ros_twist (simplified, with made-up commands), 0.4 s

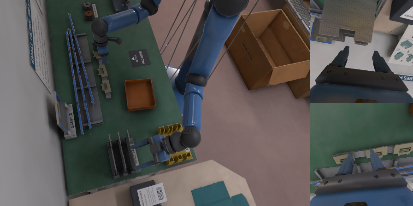R 499 -41 66, 0 1 -100, 6 100 1, 50. L 515 557 223, 86 -7 -50, 8 100 0, 71. Base. Camera 600 696 1082, -24 -35 -90, -93 35 12

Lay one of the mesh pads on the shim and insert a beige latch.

right_twist: {linear: {x: 0.123, y: -0.150, z: -0.024}, angular: {x: -0.01, y: 0.00, z: 0.10}}
right_gripper: {position: 0.050}
left_twist: {linear: {x: 0.000, y: 0.000, z: 0.000}, angular: {x: 0.00, y: 0.00, z: 0.00}}
left_gripper: {position: 0.071}
cmd_vel: {linear: {x: 0.000, y: 0.000}, angular: {z: 0.000}}
